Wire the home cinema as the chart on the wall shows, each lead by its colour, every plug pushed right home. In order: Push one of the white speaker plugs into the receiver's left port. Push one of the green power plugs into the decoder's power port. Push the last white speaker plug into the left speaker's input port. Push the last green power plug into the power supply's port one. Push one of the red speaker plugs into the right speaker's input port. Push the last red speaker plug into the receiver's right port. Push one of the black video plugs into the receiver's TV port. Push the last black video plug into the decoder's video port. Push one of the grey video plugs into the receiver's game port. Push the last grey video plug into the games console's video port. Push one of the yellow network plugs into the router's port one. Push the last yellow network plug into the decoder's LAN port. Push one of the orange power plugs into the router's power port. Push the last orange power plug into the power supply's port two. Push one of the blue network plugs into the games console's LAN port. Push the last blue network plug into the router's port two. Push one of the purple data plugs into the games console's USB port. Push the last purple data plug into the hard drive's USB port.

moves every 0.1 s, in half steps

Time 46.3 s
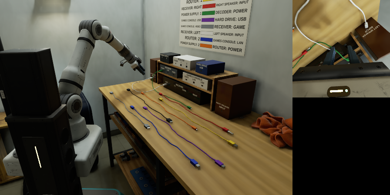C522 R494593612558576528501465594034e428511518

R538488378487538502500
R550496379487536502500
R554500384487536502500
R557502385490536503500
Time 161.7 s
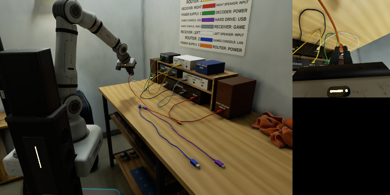C522 R474585577523581553408500540011e417491477

R580462485502542499500
R581462484502542499500
R579464483500542500500
R581462482500542500500
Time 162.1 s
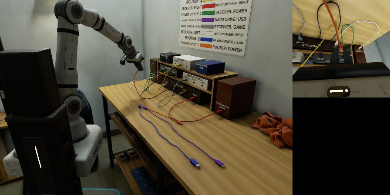C522 R491578573538581545424500565011e419492478

R581462482500542500500
R584462485499542498500
R588466488499542498500
R595478502502534499500
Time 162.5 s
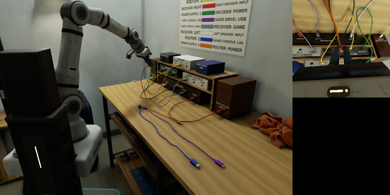C522 R508570570549581531446500584011e423493483

R597488516502524499500
R597502530499514498500
R589510536499506498500
R575512534
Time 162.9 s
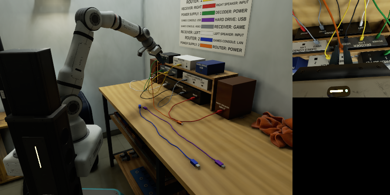C522 R527570575553581525457501590011e435500493

R559508529
R539506521
R525504514
R514502506
